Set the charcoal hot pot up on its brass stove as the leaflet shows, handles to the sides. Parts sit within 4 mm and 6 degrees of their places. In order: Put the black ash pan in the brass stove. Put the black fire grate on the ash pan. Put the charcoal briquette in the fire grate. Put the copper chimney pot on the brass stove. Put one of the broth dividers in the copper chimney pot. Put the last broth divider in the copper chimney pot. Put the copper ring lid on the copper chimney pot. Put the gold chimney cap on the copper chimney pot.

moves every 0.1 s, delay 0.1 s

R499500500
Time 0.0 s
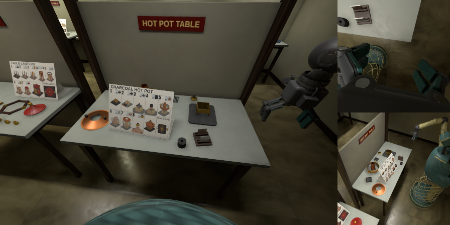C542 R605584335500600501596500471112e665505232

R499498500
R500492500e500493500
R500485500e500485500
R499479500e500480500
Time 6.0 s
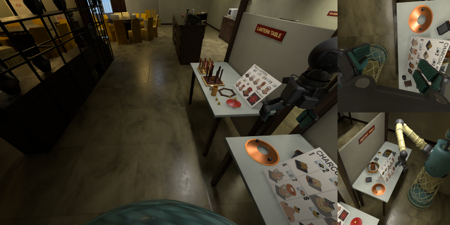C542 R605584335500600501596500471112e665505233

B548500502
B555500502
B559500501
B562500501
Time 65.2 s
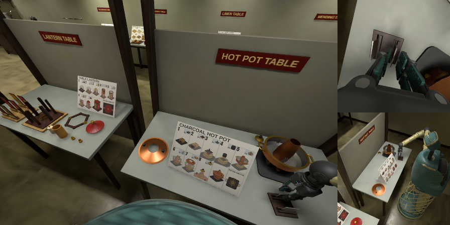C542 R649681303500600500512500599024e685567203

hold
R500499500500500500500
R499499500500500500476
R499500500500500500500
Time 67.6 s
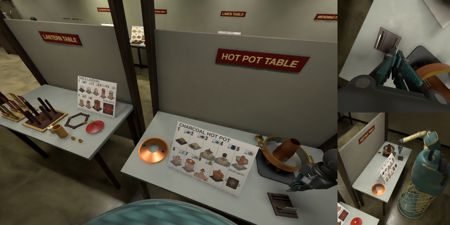C542 R650657306500600500487500599002e684571195

R513464530500465500500e501467526
R516468535500464500500e500463533
R518473538500464500500e499463536
R518477540500464500500e498466536
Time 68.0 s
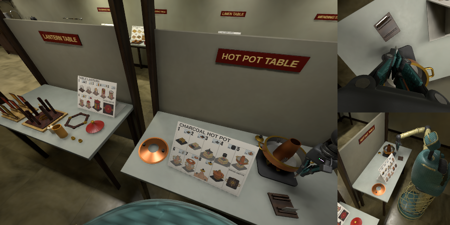C542 R657643321500600500438500578002e684555208

R517488537500467500500
R515499533501471500500
R510510522501475500500
R505518510501481500500
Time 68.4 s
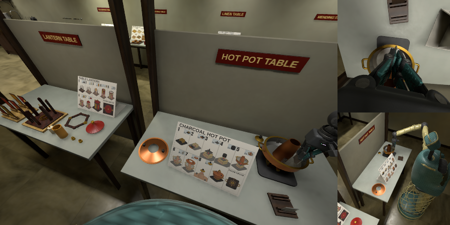C542 R664642335500600499410500543002e683546223

R501513502501490500500
hold
hold
R499499499500500500500
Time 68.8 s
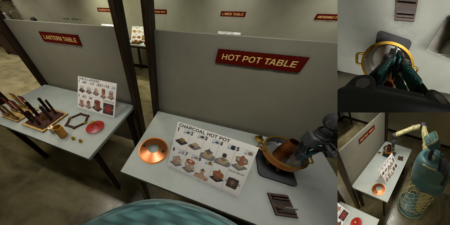C542 R664646336500600500406500535002e683547224

R499500500
hold
hold
hold
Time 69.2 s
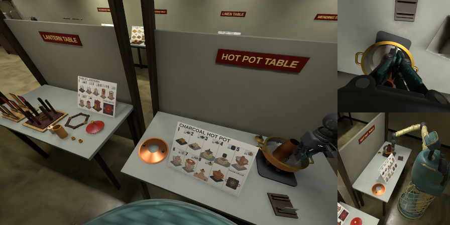C542 R664646336500600500406500534002e683547224

hold
hold
hold
hold
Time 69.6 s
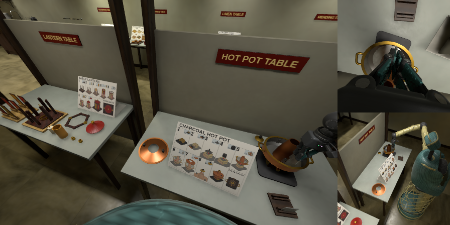C542 R664646336500600500406500534002e683547224

hold
R502505503
R504512506
R503517505e500504510
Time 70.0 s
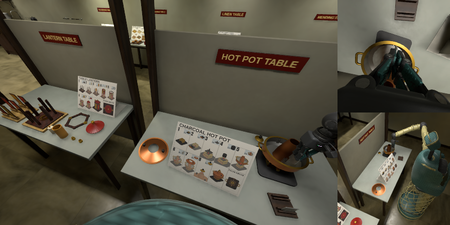C542 R665649337500600500406500534002e683547227

R500520502501500499500e501507506
R500521500
R499521500
R499520500500500500500
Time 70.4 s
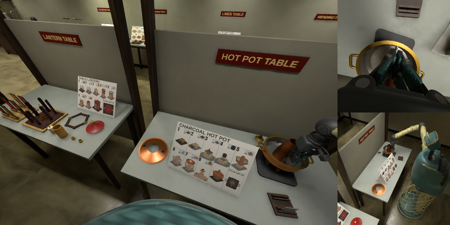C542 R666658338500600501406500534002e683549230

R499518500
R500513500
R499509499
R499504499
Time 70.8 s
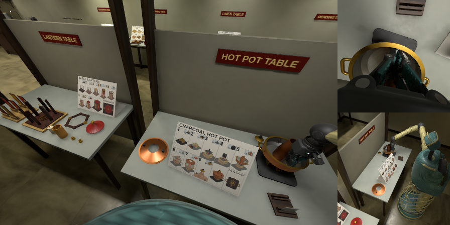C542 R666665338500600501406500534002e683550233

R499501500
hold
hold
R499499500500500500514
